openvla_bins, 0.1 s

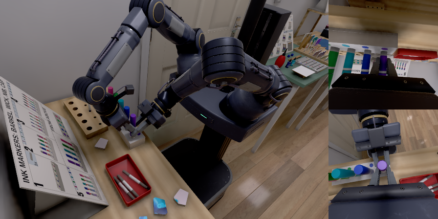R -125 59 728, 36 50 79, 50 61 -62, 19. L -119 81 755, -74 67 -4, 57 59 -57, 19. Base. Camera 631, 12 -75 -65

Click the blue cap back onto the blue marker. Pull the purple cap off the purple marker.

129 124 125 128 128 128 0 128 128 128 128 128 128 0 128 128 128
